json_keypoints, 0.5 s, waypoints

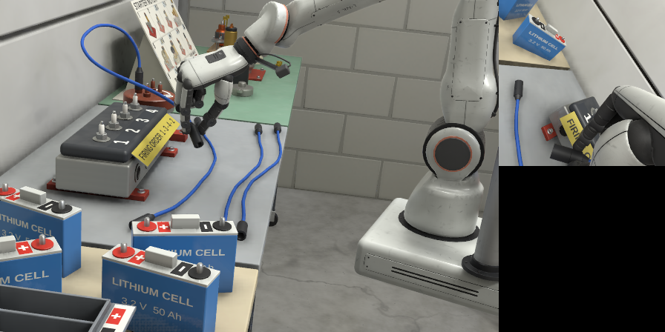R 601 146 163, 27 -7 -96, 65 75 13, 8, tips 19 41 176, 23 77 179, 9 64 89, -14 60 80, -31 59 72. Base. Camera -115 1384 592, 39 -86 -34, -89 -44 9
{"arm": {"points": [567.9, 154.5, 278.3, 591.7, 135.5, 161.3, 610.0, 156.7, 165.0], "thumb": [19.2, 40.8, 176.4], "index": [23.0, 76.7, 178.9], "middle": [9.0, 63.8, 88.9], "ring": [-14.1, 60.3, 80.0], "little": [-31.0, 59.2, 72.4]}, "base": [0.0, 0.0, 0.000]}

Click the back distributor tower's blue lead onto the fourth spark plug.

{"arm": {"points": [637.9, 144.6, 288.7, 703.9, 85.4, 207.2, 717.3, 99.9, 210.0], "thumb": [26.9, 79.8, 162.4], "index": [30.6, 38.6, 160.3], "middle": [9.0, 63.7, 88.7], "ring": [-14.2, 61.0, 79.3], "little": [-30.3, 58.8, 72.8]}, "base": [-0.1, 0.0, 0.000]}
